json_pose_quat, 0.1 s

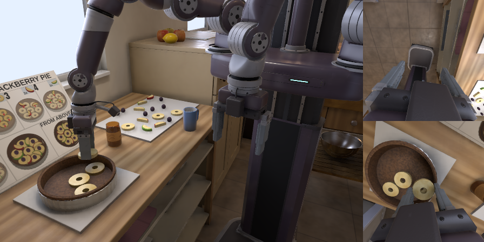R 464 -428 89, 9 1 -100, -70 -71 -7, 55. L 350 2 213, 0 0 -100, 0 -100 0, 94. Base. Camera 849 201 502, -74 -53 -42, -59 81 0
{"right": {"position": [0.464, -0.428, 0.089], "rotation": [0.023, -0.923, 0.383, -0.038], "gripper": 0.055}, "left": {"position": [0.350, 0.002, 0.213], "rotation": [0.000, -1.000, 0.000, 0.000], "gripper": 0.094}, "base": [0.000, 0.000, 0.000]}

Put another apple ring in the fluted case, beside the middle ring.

{"right": {"position": [0.516, -0.434, 0.087], "rotation": [0.005, -0.915, 0.402, -0.039], "gripper": 0.050}}
